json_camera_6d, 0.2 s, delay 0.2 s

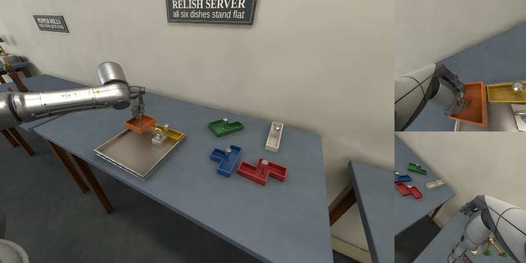R 485 69 197, 0 81 59, 26 -57 78, 104, tips 9 -10 133, 25 112 135, 7 113 135, -11 113 131. L -257 -73 731, -2 79 61, 1 61 -79, 14, tips 16 -34 134, 25 -63 135, 7 -65 135, -11 -59 131. Base. Head 15 36. Camera 470, 0 -81 -59
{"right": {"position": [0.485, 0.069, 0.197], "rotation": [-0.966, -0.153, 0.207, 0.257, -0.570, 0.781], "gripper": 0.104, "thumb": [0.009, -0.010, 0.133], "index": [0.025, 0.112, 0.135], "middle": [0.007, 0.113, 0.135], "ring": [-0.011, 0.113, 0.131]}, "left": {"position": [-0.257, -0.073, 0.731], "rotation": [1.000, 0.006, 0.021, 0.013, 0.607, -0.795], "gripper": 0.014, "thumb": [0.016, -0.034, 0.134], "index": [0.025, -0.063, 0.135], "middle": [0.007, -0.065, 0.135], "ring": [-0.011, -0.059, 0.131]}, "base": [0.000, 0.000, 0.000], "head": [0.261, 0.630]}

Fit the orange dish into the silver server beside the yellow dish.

{"right": {"position": [0.486, 0.069, 0.197], "rotation": [-0.966, -0.153, 0.207, 0.257, -0.570, 0.780], "gripper": 0.104, "thumb": [0.009, -0.010, 0.133], "index": [0.025, 0.112, 0.135], "middle": [0.007, 0.113, 0.135], "ring": [-0.011, 0.113, 0.131]}, "left": {"position": [-0.257, -0.066, 0.735], "rotation": [0.999, 0.013, 0.042, 0.026, 0.603, -0.797], "gripper": 0.000, "thumb": [0.014, -0.050, 0.129], "index": [0.023, -0.052, 0.131], "middle": [0.006, -0.059, 0.132], "ring": [-0.011, -0.059, 0.131]}, "base": [0.000, 0.000, 0.000], "head": [0.261, 0.630]}
